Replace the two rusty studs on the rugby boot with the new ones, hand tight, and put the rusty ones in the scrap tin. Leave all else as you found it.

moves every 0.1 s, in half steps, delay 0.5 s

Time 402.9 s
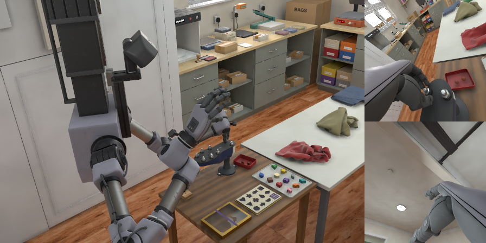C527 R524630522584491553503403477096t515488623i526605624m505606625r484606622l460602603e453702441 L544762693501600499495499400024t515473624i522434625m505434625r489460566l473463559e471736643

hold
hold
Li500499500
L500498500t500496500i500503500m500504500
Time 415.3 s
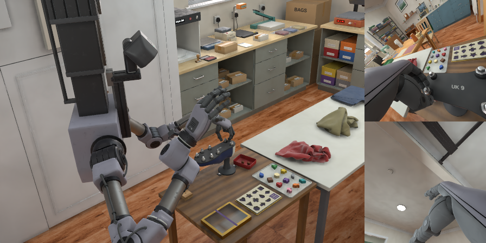C527 R524630522584491553503403477096t515488623i526605624m505606625r484606622l460602603e453702441 L544762694505600499400505499024t516473624i522434625m505434625r489460564l473462558e447745667

hold
L500500500
L498500501501500502500
hold
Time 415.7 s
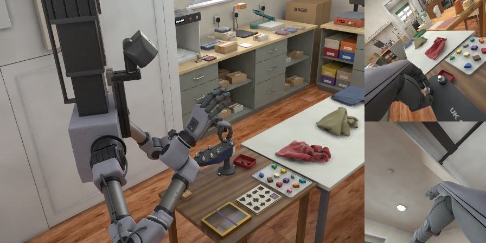C527 R524630522584491553503403477096t515488623i526605624m505606625r484606622l460602603e453702441 L544762694505600503427506432024t515472624i522434625m505434625r489460566l473463559e453748651

Li500501500m500501500
Lt500496500i500504500m500504500
hold
Li500504500m500504500
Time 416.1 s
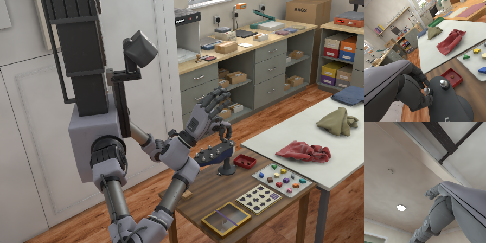C527 R524630522584491553503403477096t515488623i526605624m505606625r484606622l460602603e453702441 L544762694504600504433505426024t515472624i522434625m505434625r489460566l473463559e455747649

Lt500497500i500505500m500504500
Lt500497500m500504500
Lt500502500i500501500m500504500
Lt500502500m500504500
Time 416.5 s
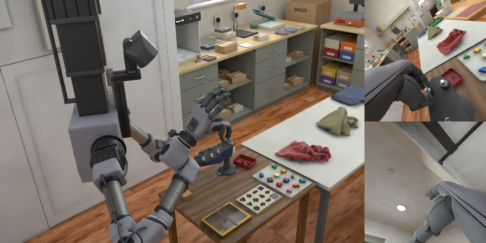C527 R524630522584491553503403477096t515488623i526605624m505606625r484606622l460602603e453702441 L544762694504600504433505426018t515470624i522437625m505437625r489460566l473463559e455747649

Lm500504500
Lt501491498i500506498m500503498
L499502498t503472490i499515495m500511494r500499498l500500498
Lt505459480i498522491m500518489r500500497
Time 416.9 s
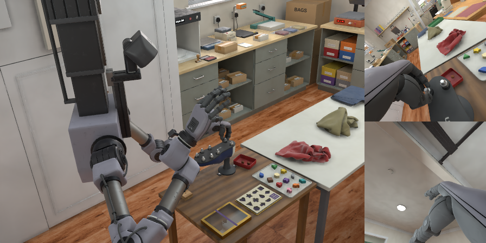C527 R524630522584491553503403477096t515488623i526605624m505606625r484606622l460602603e453702441 L544762694504600504433505426014t515469624i522439626m505441625r489460566l473463559e455747649

L500500497500504500500t504468485i499518492m500514492r500500497l500500497
L503500497500522500500i498519492m500515492r500500497
L505502496500544500500r500500497l500500498
L505502493500556500500t505465482i498522491m500517491r500500497l500500498
L505500491500560500500t505461478i498524489m500518489r500500497l500500498
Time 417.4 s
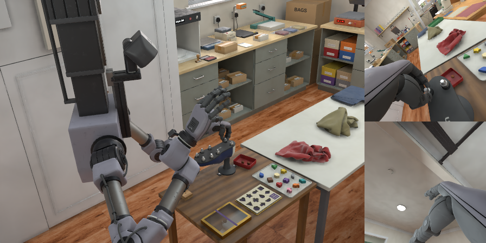C527 R524630522584491553503403477096t515488623i526605624m505606625r484606622l460602603e453702441 L544762693504600504432505426008t515466624i522441625m505443624r489460564l473462558e455747649

L504500486497560500500t504458475i498527487m500519488r500499497l500499498
L505500483497556500500r500499497l500499498
L506500482496538498500i498528486m500518489l500499498
L506500482496516498500t500460476i498529486r500499498l500499498
